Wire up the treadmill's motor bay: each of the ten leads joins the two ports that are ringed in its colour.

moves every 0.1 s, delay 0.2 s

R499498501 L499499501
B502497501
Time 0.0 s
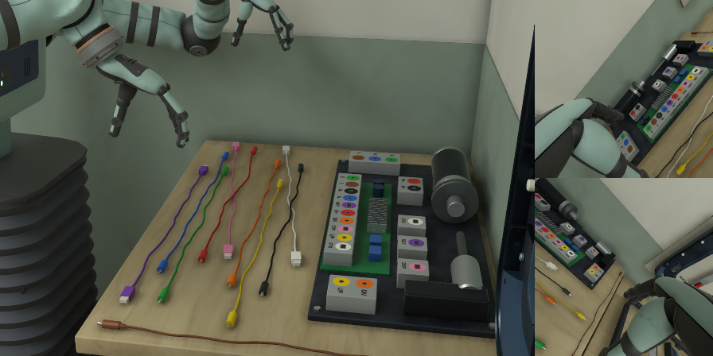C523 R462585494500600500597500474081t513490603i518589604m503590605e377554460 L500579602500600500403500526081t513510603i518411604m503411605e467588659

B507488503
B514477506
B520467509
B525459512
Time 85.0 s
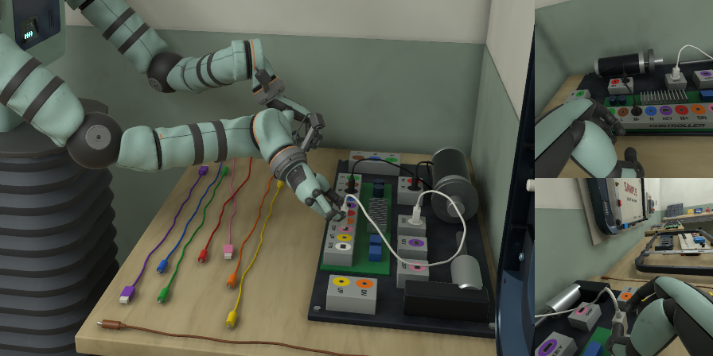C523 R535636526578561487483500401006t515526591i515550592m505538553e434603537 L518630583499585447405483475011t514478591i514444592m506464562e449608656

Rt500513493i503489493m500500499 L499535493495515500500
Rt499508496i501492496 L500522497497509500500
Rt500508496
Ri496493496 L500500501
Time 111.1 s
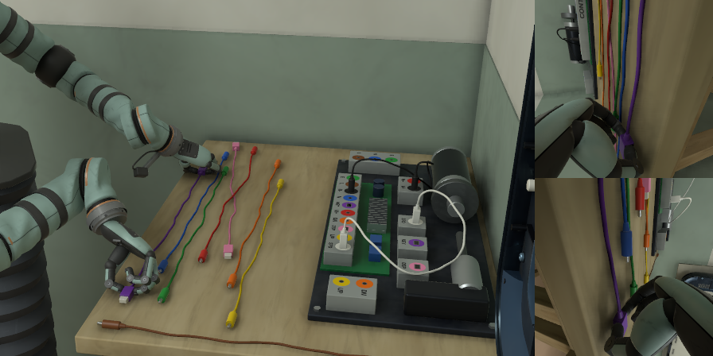C523 R449655503488573433599500483007t515525591i515551592m505537563e389625476 L470655626511573567401500516006t515475591i515449592m506464562e390604649

Rt502518490i504484489 Lt502482490i504516488
Rt502517491m500500497 Lm500500497
Rt502519490i504483489m500500497 Lt502481490i504518489m500500497
R499499499 Li504518488
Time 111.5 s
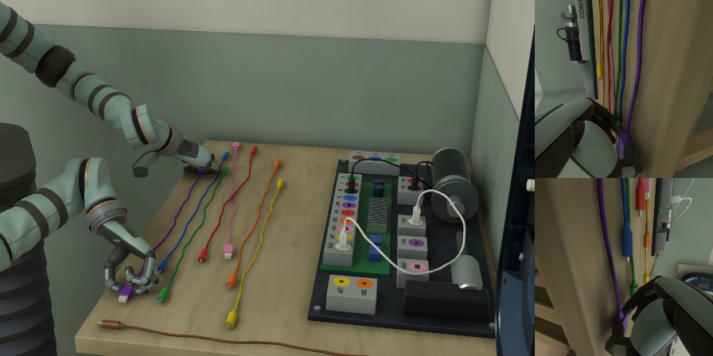C523 R449655503488573433599500483005t515526590i515550591m505537560e389625476 L470656626511573567401500516005t515474590i515450592m506464560e390604649

Rm500500497 Lm500500497
hold
hold
R500483503502500500500i504482488m500500498 L499481499497499499500m500500498
R502466507505500499500 L498464499494497498500
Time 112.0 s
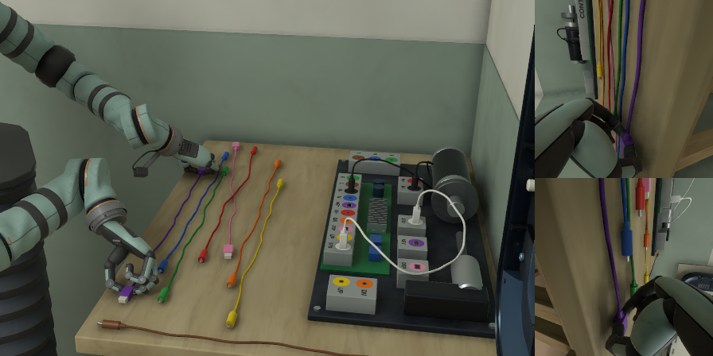C523 R449655503488573433599500483005t515526590i515550592m505537556e389625476 L470655626511573567401500516005t515474591i515450592m506464556e390604649

R504462512509500498500 L497462500491496497500e496494511
R506465516513500498500m500501498e499506524 L496466500488494496500m500499498e496495510
R508468520514499498500 L496469500486493496500
R509470522514499498500 L497472499485493495500
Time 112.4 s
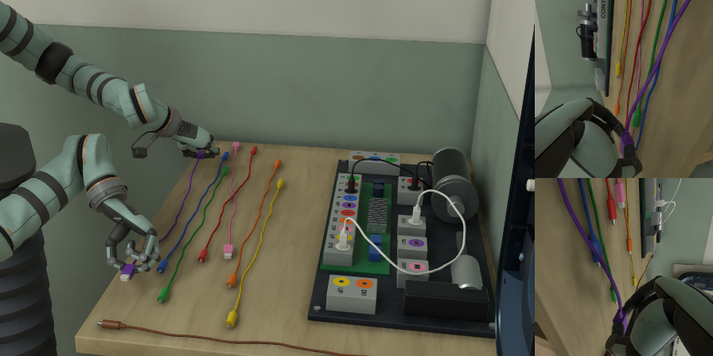C523 R451643507489580441599501483005t515526590i515550592m505537554e388627483 L469643625510580559401505511005t515474591i515450592m506464554e388602654

R510471524515499498500 L497473499486493495500
R510473525515500498500 L496474499486493495500
R510474525514500497500 L495475498486493495500
R510476524514499497500e514498529 L495477498486493496500
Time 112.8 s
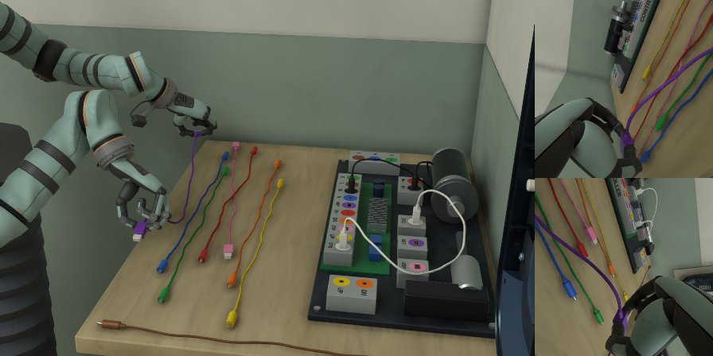C523 R455631518492592461599502485005t515526590i515550592m505538553e391629499 L468631624511590541401513498005t515474591i515450592m506463553e384603656

R509478522515499498500e516497522 L496479498486493496500
R508481519515500498500e516496515 L496480499486493495500
R507483516515500498500e513497509 L497481499486494495500
R505486512514499498500e510498505 L497484499487494496500
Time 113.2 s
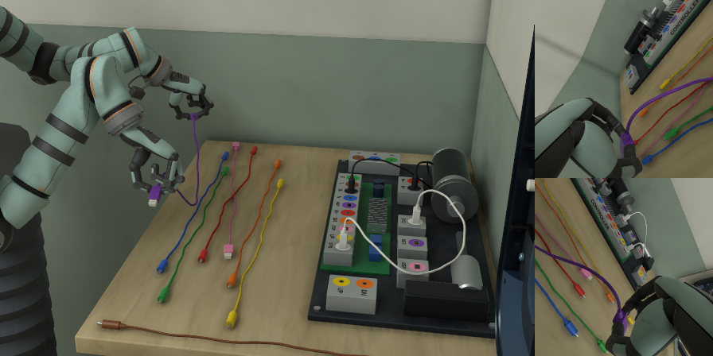C523 R460621529495598482599503486005t515526590i515550592m505538553e397628510 L466622623514596522403518484005t515474591i515450592m506463553e382604656

R502491506508499498500 L498490499492496497500
hold
L499498499
hold
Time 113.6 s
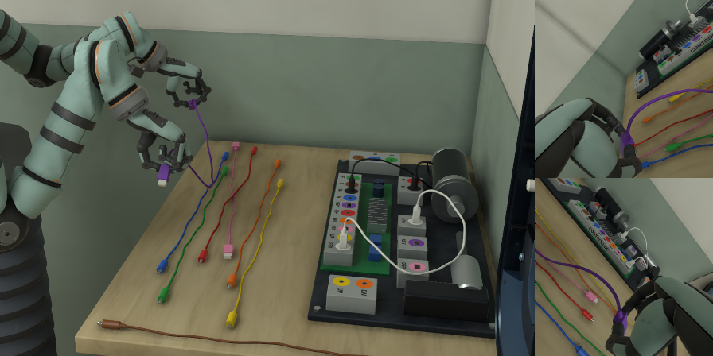C523 R462617534497600497599502487005t515526590i515550592m505538553e400627511 L466617623519598508405520474005t515474591i515450592m506463553e380605656

hold
hold
hold
hold
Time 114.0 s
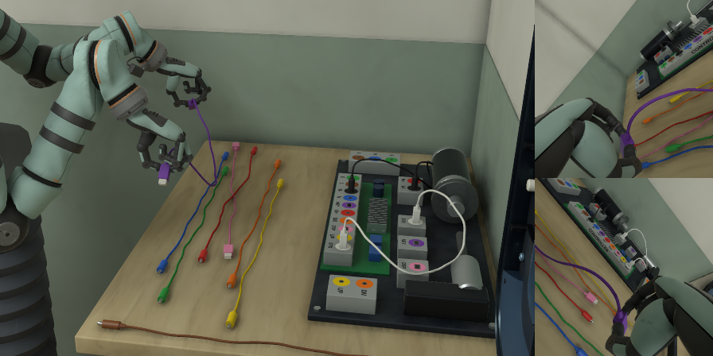C523 R462617534497600497599502487005t515526590i515550592m505538553e400627511 L466617623519598508405520475005t515474591i515450592m506463553e380605656

hold
B501500497
B505499487
B510497472
B514496458
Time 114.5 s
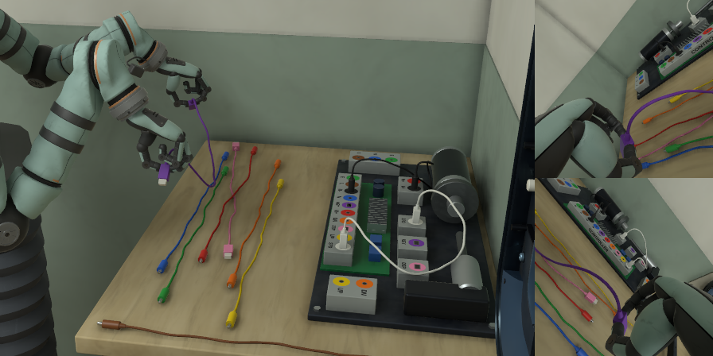C523 R462617534498600497599502486005t515526590i515550592m505538553e400627510 L466617622519598508405520475005t515474591i515450592m506463553e383605655

B518495447
B521494439
B524493432
B525492428
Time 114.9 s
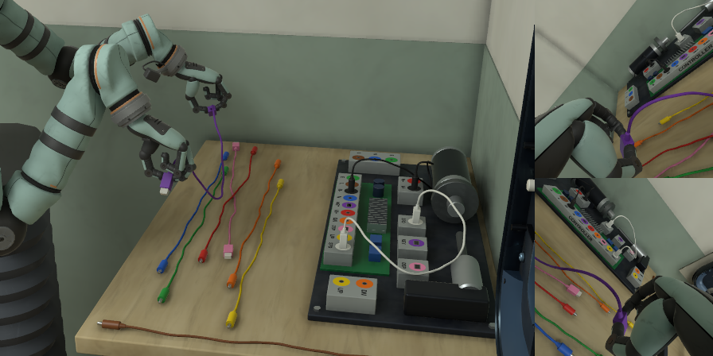C523 R465617520497600498596502473005t515526590i515550592m505538553e400627505 L482617607520598506403520489005t515474591i515450592m506463553e406605651

B524492428
B523492432
B522493438
B519495446
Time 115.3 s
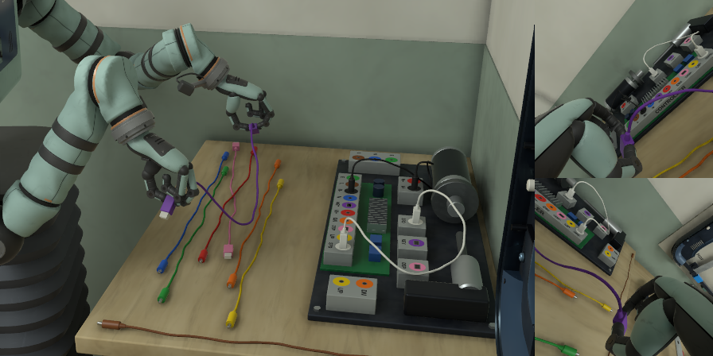C523 R467617498497600498588502453005t515526590i515550592m505538553e400627497 L502617579520598501402520510005t515474591i515450592m506463553e437605639

B515496457
B510497471
B505499485
hold
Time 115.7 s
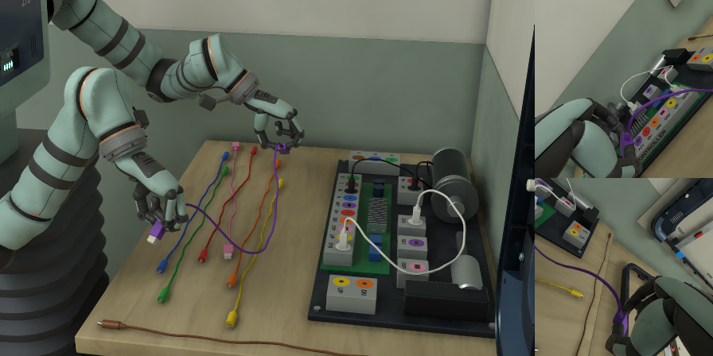C523 R465617482496600499580502440005t515526590i515550592m505538553e399627493 L512617557520598498405520524005t515474591i515450592m506463553e455605628

hold
hold
hold
hold
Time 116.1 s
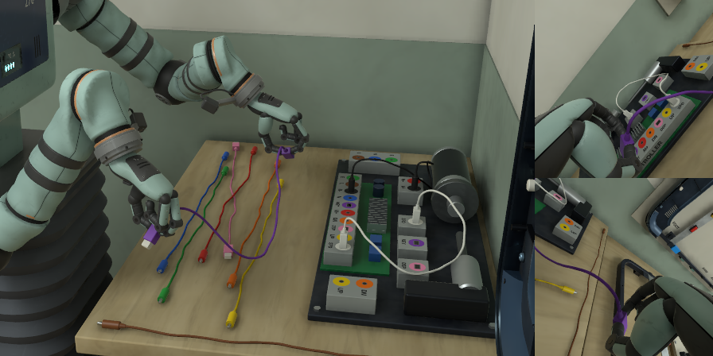C523 R464617481497600499579502439005t515526590i515550592m505538553e399627493 L512617556520598498406520526005t515474591i515450592m506463553e455605627

hold
hold
hold
hold
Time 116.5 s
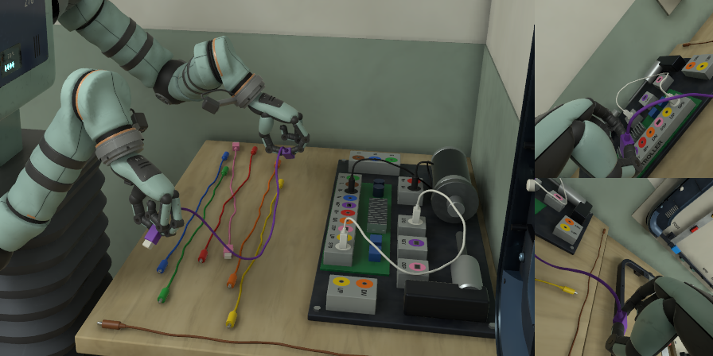C523 R465617481496600499579502439005t515526590i515550592m505538553e399627493 L513617555520598498405520526005t515474591i515450592m506463553e456605627

R500497501503498498500e501500495 L500497501496493498500
R502496501506496497500e501500491 L501495501492487497500
R504496502507495497500e502500491 L501495501490485496500
R506498505507495497500e501499492 L503496502490485496500
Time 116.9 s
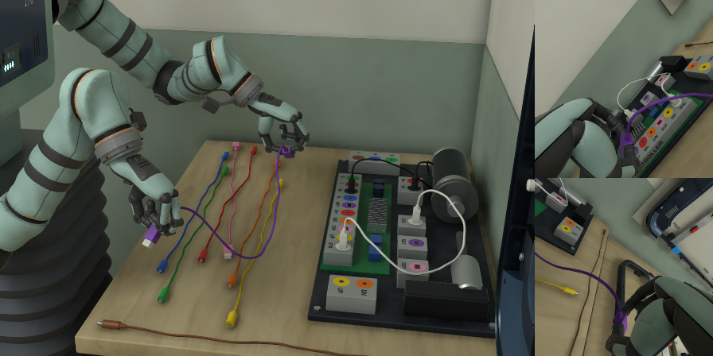C523 R465616482498600502580503441005t515526590i515550592m505538553e399627491 L513616556522597495404523518005t515474591i515450592m506463553e454608626

R508500507507495496500e501500492 L505497503490484496500
R510500508508495496500e501500488 L506498504490484496500
R512502510508496496500e501499480 L507499504490485496500
R514503511507496496500e501497471 L509498504490485496500
